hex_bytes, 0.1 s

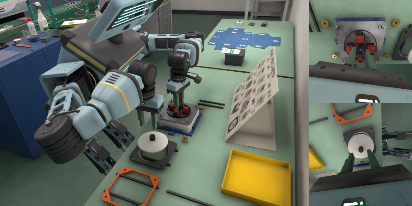R -61 538 689, 0 100 2, -90 0 43, 40. L 65 600 906, -1 100 0, -62 0 -78, 27. Base. Camera 700, -4 55 84, 100 7 0

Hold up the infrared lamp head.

800800800800800800A3E7FF8007C0800800800FF5800800800
